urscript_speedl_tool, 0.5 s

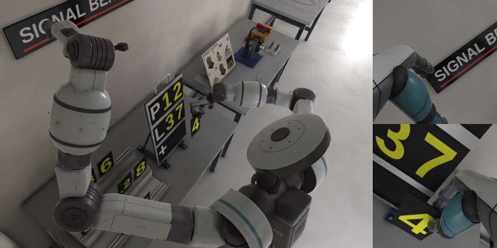R 214 1271 1117, 9 99 -11, -85 13 50, 0, tips 22 47 153, 29 67 154, 6 66 155. L -305 549 703, -34 87 36, 59 49 -64, 119, tips 21 14 152, 30 -130 154, 6 -130 154. Camera 1511, 9 77 63, 99 -11 0

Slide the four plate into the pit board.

speedl(in_tool([-0.130, 0.111, 0.090, 0.01, 0.01, 0.00]), a=5) # right
rq_move(254) # right
set_thumb([0.000, 0.000, 0.000]) # right
set_index([0.000, 0.000, 0.000]) # right
set_middle([0.000, 0.000, 0.000]) # right
speedl(in_tool([0.000, 0.000, 0.000, 0.00, 0.00, 0.00]), a=5) # left
rq_move(0) # left
set_thumb([0.000, 0.000, 0.000]) # left
set_index([0.000, 0.000, 0.000]) # left
set_middle([0.000, 0.000, 0.000]) # left
